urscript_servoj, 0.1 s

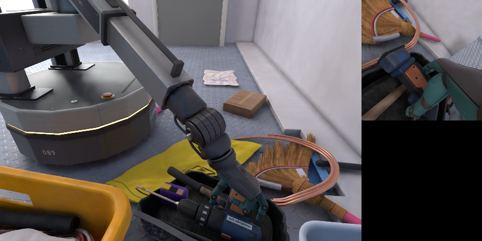R joints 42 63 257 17 -33 -47, 627 -474 102, -12 -15 -98, 98 -18 -10, 93, tips 15 -10 122, 24 103 119, 6 105 123, -9 31 78, -18 32 71. Torso joints 141. Camera 535 -839 559, -11 86 -50, 99 12 -1
servoj([0.7313, 1.1074, 0.257, 0.2973, -0.5810, -0.8216])
rq_move(0)
set_thumb([0.015, -0.010, 0.122])
set_index([0.024, 0.103, 0.119])
set_middle([0.006, 0.105, 0.123])
set_ring([-0.009, 0.031, 0.078])
set_little([-0.018, 0.032, 0.071])
set_torso([0.141])

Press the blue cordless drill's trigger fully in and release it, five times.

servoj([0.7341, 1.1069, 0.254, 0.2998, -0.5813, -0.8260])
set_middle([0.005, 0.105, 0.123])
set_ring([-0.009, 0.032, 0.078])
